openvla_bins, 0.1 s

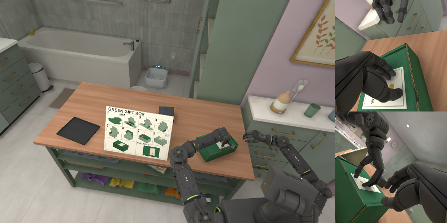R 504 181 1203, -68 32 66, -63 -71 -31, 16, tips 13 25 104, 20 54 106, 6 53 105, -9 34 55, -18 33 50. L 374 214 1226, -7 70 71, -68 49 -55, 27, tips 13 -19 105, 17 -59 106, 3 -59 105, -11 -60 102, -23 -61 92. Base. Camera 1074, 8 -71 -70

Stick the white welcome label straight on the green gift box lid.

128 128 128 128 128 128 50 128 128 128 128 128 128 128 128 128 128 128 128 128 128 128 128 129 128 128 128 128 86 128 128 128 128 128 127 128 128 128 128 128 128 128 128 128 128 128 128
